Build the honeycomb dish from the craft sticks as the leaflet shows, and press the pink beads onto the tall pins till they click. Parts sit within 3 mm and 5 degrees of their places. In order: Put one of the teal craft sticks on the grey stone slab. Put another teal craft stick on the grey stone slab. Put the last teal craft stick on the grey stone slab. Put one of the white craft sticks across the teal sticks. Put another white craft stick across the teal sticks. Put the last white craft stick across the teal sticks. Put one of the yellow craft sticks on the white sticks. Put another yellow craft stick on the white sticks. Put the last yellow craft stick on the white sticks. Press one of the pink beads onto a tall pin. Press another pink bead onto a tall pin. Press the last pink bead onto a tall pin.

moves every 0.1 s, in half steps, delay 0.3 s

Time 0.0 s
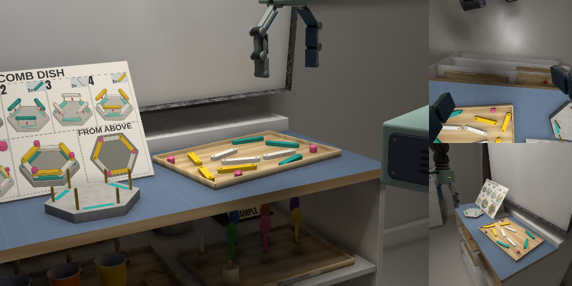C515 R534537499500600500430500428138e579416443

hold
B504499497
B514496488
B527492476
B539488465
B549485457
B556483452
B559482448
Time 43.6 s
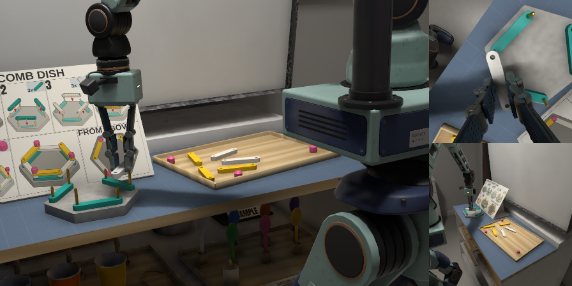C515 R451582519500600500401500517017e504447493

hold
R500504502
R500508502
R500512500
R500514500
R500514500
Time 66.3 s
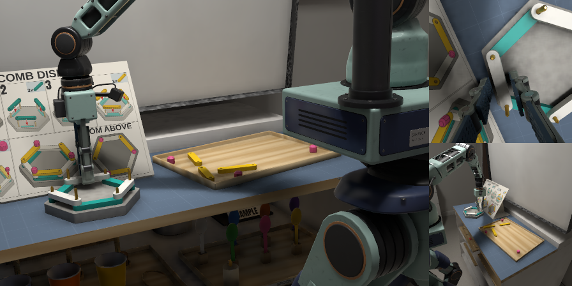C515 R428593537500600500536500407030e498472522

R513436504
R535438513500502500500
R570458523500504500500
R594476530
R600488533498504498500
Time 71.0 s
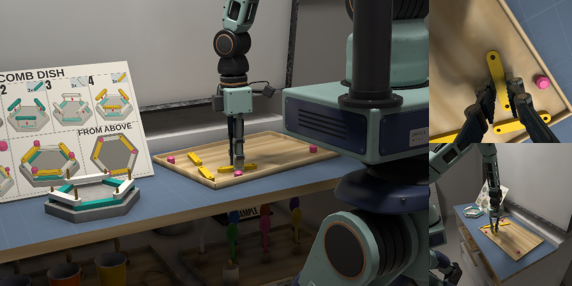C515 R511595565500600500524500403017e540445541

R438442447
R420464434500496500500
R413482430
R412496428498496500500
R414500427498496500500
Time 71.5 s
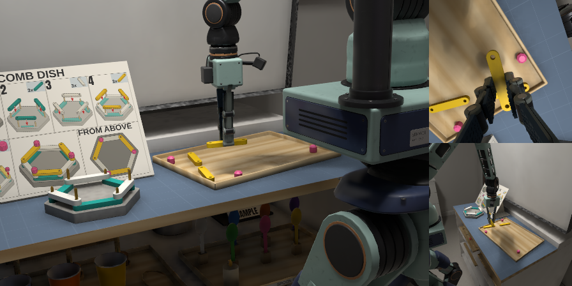C515 R501579557500600501525501403017e540435529

R412500428500496500500
R414500427500494500500
R414500427
R412502428498496502500
R412502426498496502500
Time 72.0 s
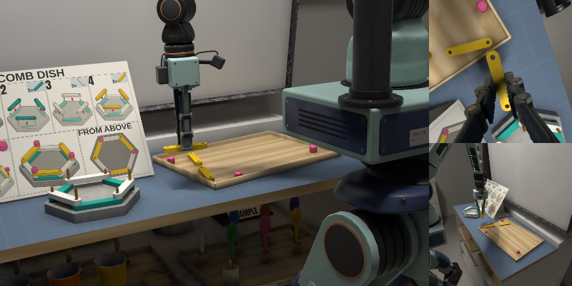C515 R478578537501600500529500404017e526437520

R415504429500496502500
R420504434500496502500
R427506439
R438508447498498502500
R451510459500498502500
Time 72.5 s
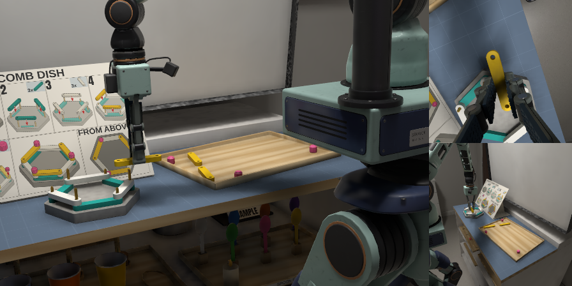C515 R455579517501600500533500406017e512444511

R464510471500498502500
R476510480
R490506492
hold
R500500500
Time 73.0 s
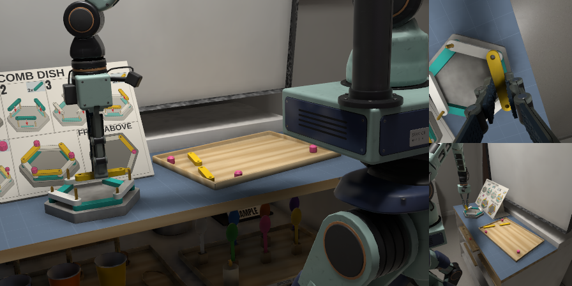C515 R441581506500600500535500406017e504451506

hold
hold
R498504500
R498510502
R498514502
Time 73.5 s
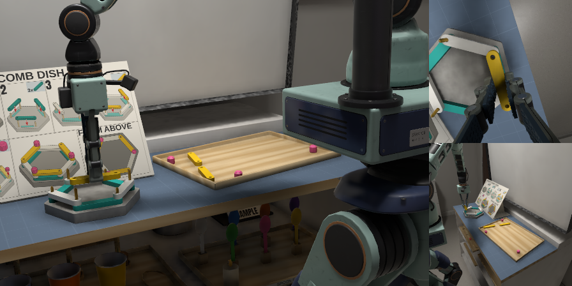C515 R440582505500600500535500406017e504451506

R500512500
R500514500
R500516500
R498518500
R500516500
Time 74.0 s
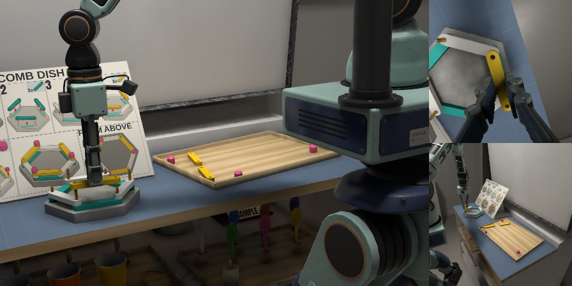C515 R440585505500600500535500406017e503453506

R500516500
R498518500
hold
R500504498500500500500
hold
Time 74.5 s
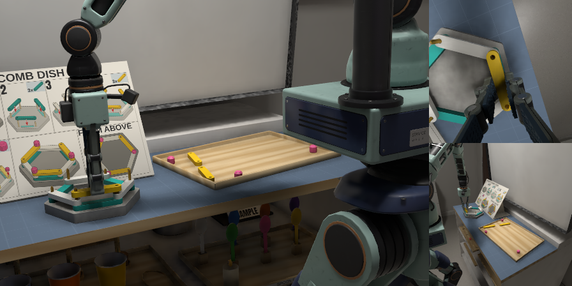C515 R440589505500600500535500406017e501456506

hold
R500500500
hold
hold
hold
R500500500500500500513
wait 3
R500494500
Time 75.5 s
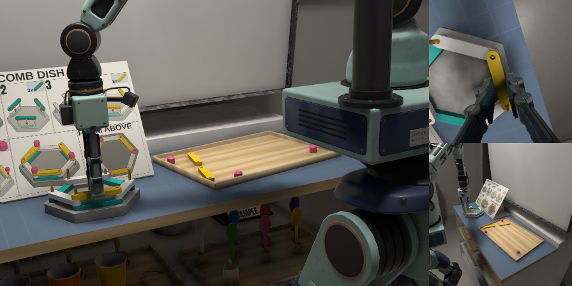C515 R440590505500600500535500406027e501456506

R500480498
R503464505500504500500
R513450522500514500500
R523450544500524500500
R535466564500532500500
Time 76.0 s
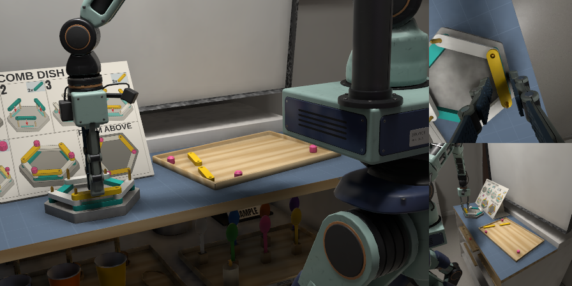C515 R440585505500600500534500406030e502453506

R542484575500536498500
R540492578500540498500
R537496572500540500500
R538500568500538500500
R538500568500538500500
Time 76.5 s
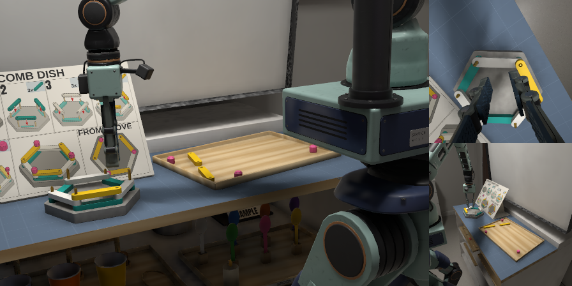C515 R449577522500600500504500400030e511446511

R534500569500538500500
R534500567500538500500
R533500565500538500500
R535500562500540500500
R535500562500538500500
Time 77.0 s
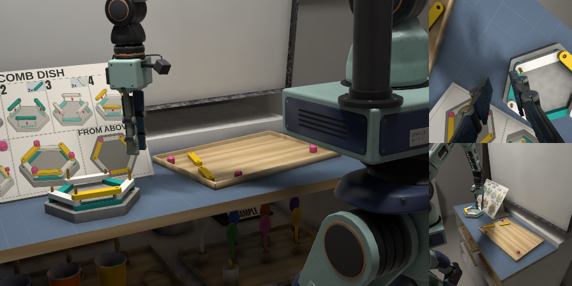C515 R459577542500600500465500406030e516444518

R533500565502538500500
R533502565500538500500
R533502565500538500500
R536504566500538498500
R538506568500538500500
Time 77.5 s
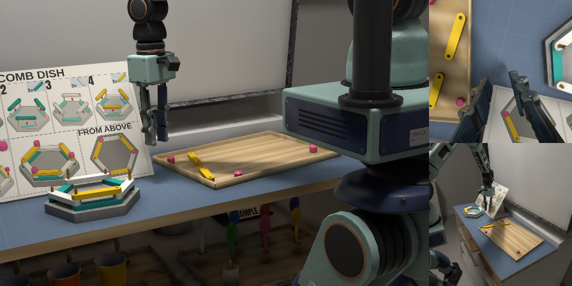C515 R468577558499600500437500423030e519445523

R538512568502538500500
R536514570502538500500
R534520569500536500500
R533526563500532500500
R529530551502526500500
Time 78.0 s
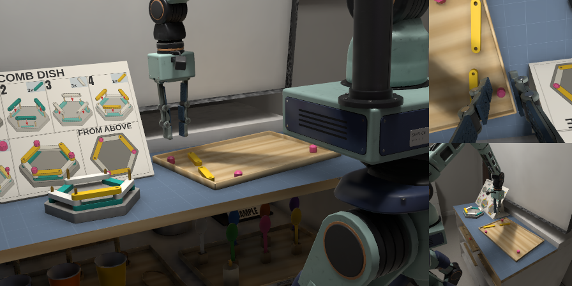C515 R478580578500600500412500453030e521449531

R520530537502520500500
R515528526500514500500
R509520515500508502500
hold
R500502500502502500500
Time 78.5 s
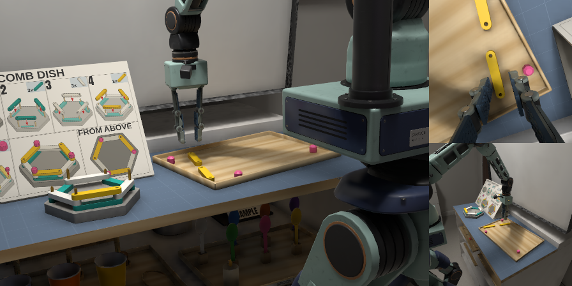C515 R484587589500600499404500471030e521456538

hold
hold
hold
R502508500
R502518502
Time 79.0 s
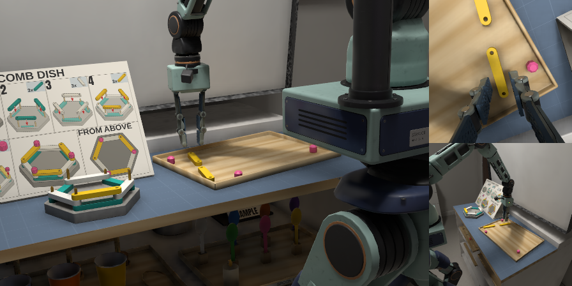C515 R484588590500600500404500473030e521457539

R504530501
R504534501
R502532500500498500500
R500528500
R500520500
R502514500
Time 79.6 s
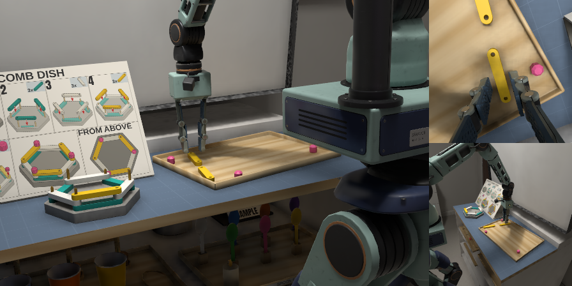C515 R485595590500600500404500472030e520461541

R500506502
hold
hold
R500500500500500500470
hold
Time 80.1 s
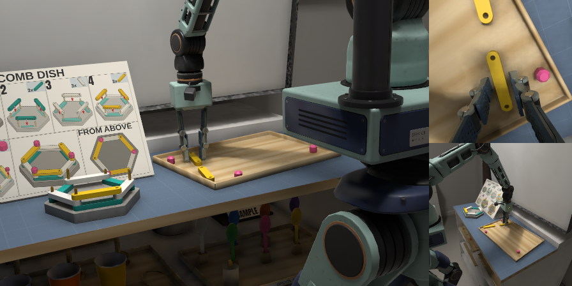C515 R485599590500600500404500472030e519464542

hold
hold
hold
hold
hold
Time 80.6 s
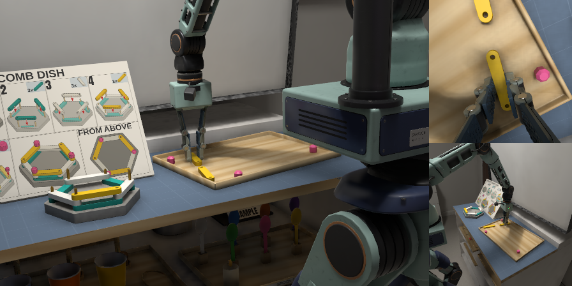C515 R485599590500600500404500472017e519464542

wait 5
R500482502
R500462500
R496438493500496500500
R488426482500490500500
R469428459500482500500
R452440434498476498500
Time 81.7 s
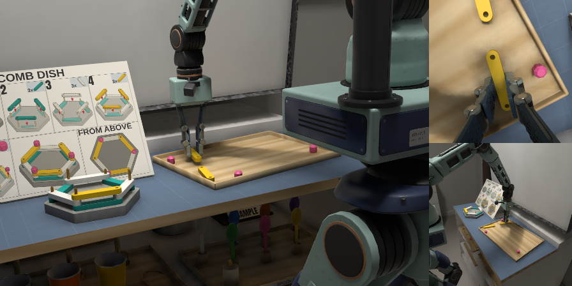C515 R485594590500600500404500472017e521458540

R439464418500474498500
R433482411500474498500
R433496407500472500500
R435500409498472500500
R433502407498472500500
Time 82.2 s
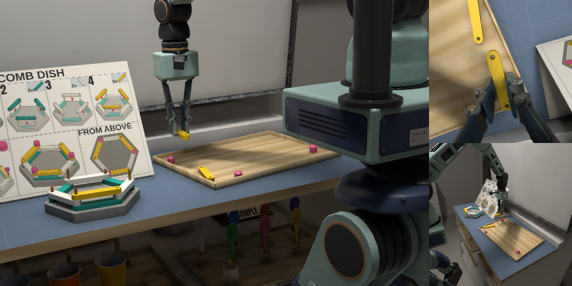C515 R472578572500600501413500451017e519448527

R433502409498472500500
R438506416500476500500
R444508423500478500500
R452510434500482500500
R461510449498488502500
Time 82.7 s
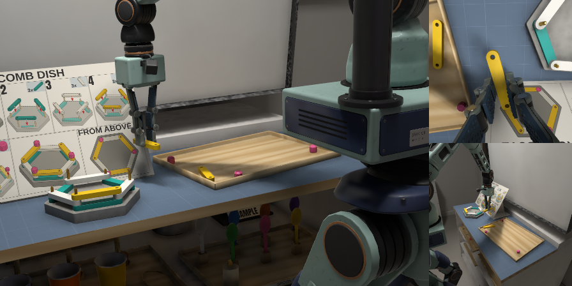C515 R456578550500600500426500432017e511449517

R472510463498492502500
R483510477
R491506487500498500500
R497502496500498500500
hold
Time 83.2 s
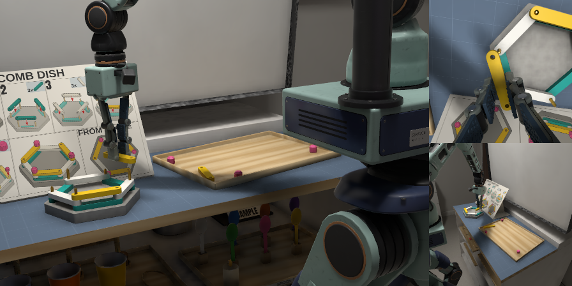C515 R446581535500600500436500424017e506452512

hold
R500504502
R501508504
R501512504
R500514502
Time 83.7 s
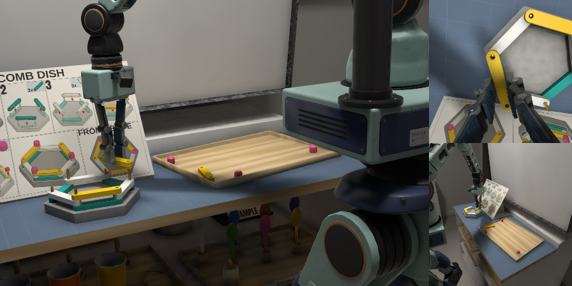C515 R445582534500600500436500423017e505452512

R500514500
R500514500
R500516500
R500516500
R500518500
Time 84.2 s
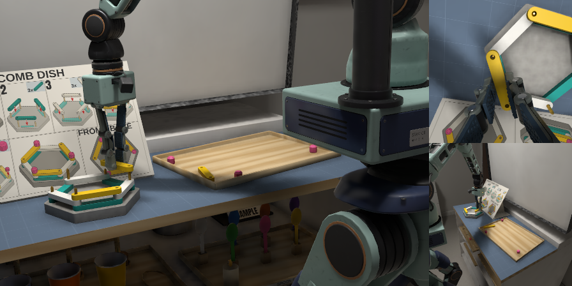C515 R445586535500600500436500423017e504454513

R500518500
hold
R500502500
hold
hold
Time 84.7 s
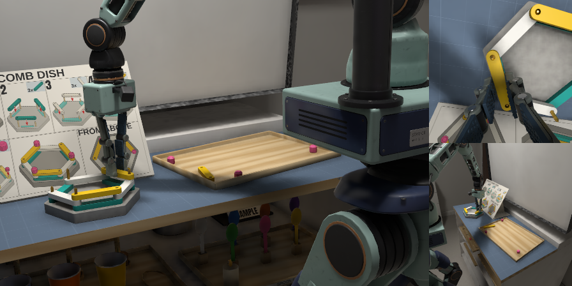C515 R445590535500600500436500423017e503457513

R500502500500502500510
hold
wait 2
R500492500
R500476500
R509460504500502500500
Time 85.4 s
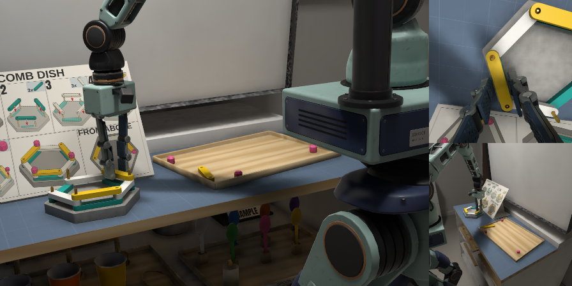C515 R445590535500600500436500424027e503457513

R523448512500508500500
R546452526500518500500
R573468538500526500500
R589484549500530500500
R594494553500532498500
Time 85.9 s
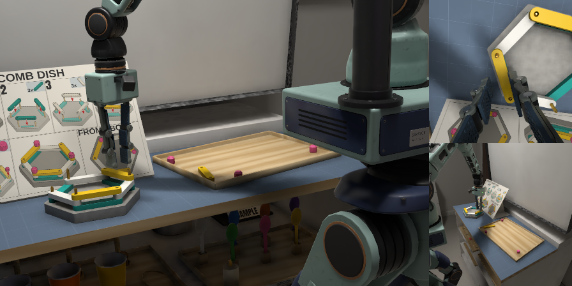C515 R450580538500600500431500428027e509449512

R592502551500534498500
R594508551500536498500
R589516547500534500500
R580526543500528500500
R564532534500522498500
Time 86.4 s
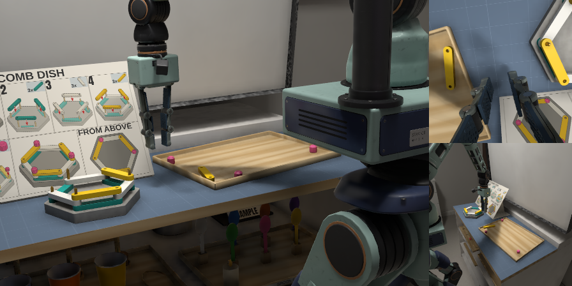C515 R472578550500600500414500449027e520441517

R548536525500518498500
R532532518500512500500
R523526512500508500500
R511516506500506500500
hold
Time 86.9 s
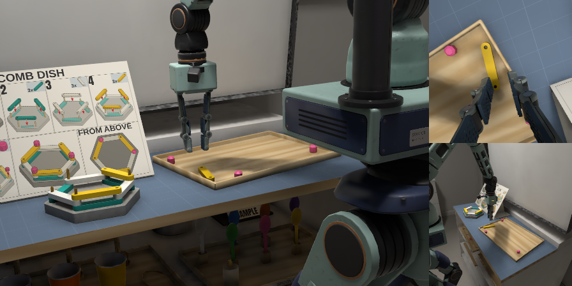C515 R491587560500600500404500471027e523443525

hold
R500500500
hold
R500506500
R500514498
R500522498
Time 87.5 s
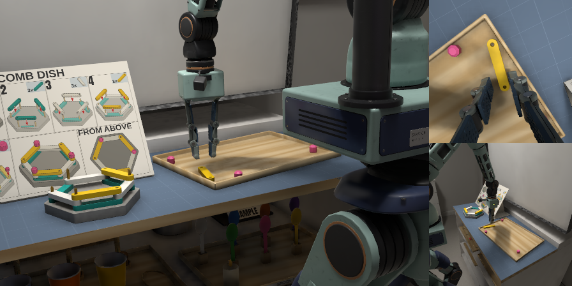C515 R492589561500600500404500473027e523444526

R500526500
R500528500
R500526500
R500522500502498500500
R500516500
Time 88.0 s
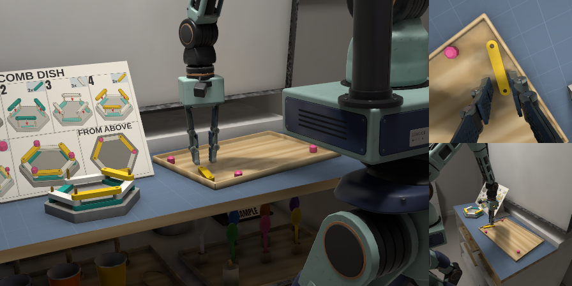C515 R493594560500600499404500473027e521448529

R500512500500500500500
R500510500
hold
hold
R500500500500500500473
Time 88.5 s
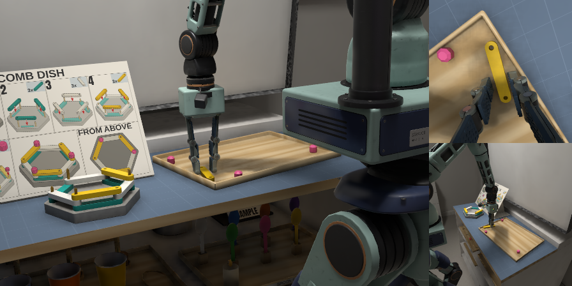C515 R492599560500600500404500473027e519451530

hold
hold
hold
hold
hold
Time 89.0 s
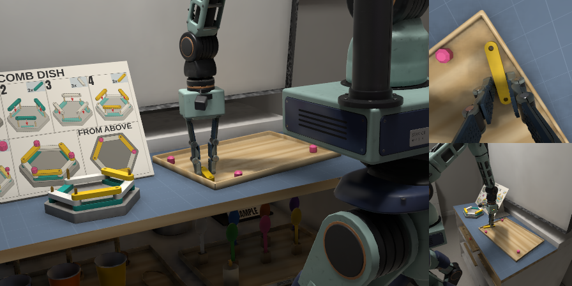C515 R492599560500600500404500473017e519451530

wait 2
R500486500
R500468500
R495446497500502500500
R487432495500506500500
R464430485500510500500
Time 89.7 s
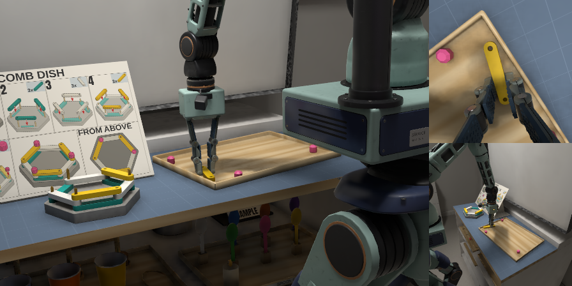C515 R492597560500600500404500473017e520448529

R442438475500512500500
R422456467500512498500
R411474461500514498500
R406492458500516500500
R404498460500516502500
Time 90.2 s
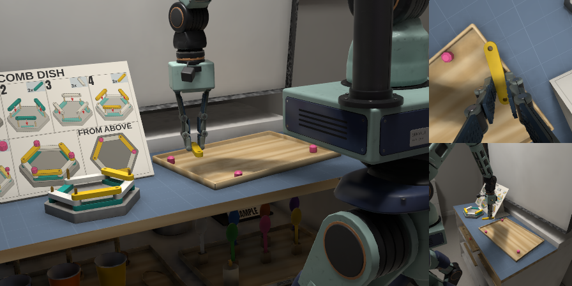C515 R483580556500600500402500480017e520440517

R406500460500516502500
R406500458500516502500
R404502458500516502500
R406502460500516500500
R406502460500516500500
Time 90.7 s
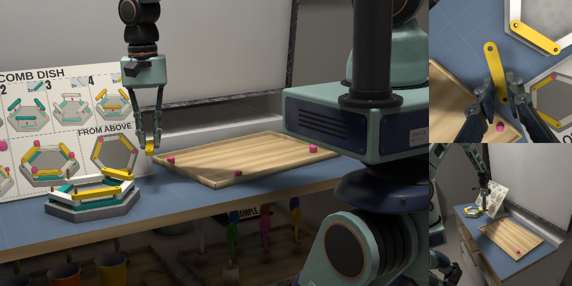C515 R458578545500600500400500495017e508448508

R406504460500514502500
R415506462500512502500
R426508466500510502500
R438508474500508502500
R449510480500506502500
